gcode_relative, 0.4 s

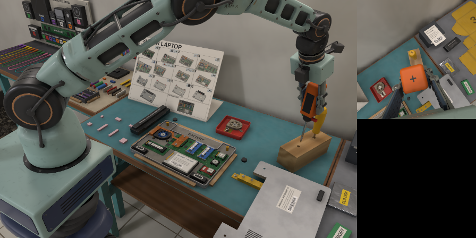R 585 -482 238, 32 -18 -93, -45 -89 2, 41. Base. Camera -277 -503 709, 72 41 -56, 49 -87 -2

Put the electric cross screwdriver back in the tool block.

G91 G1 X-1.7 Y2.8 Z-15.5 A-0.1 B-1.0 C-0.5 S31.6
